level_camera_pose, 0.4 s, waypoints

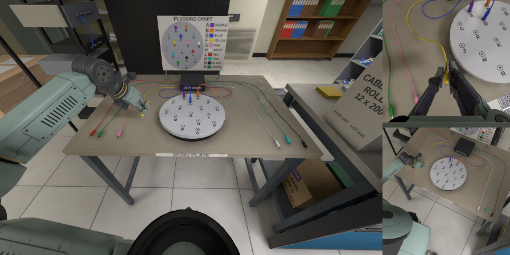R -205 366 477, 19 86 48, 94 -1 -35, 11. Base. Camera 1302, 0 71 71, 100 0 0
R449591369519586548594499465011 B500500500

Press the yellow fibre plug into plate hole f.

R464588380545559567583498445000
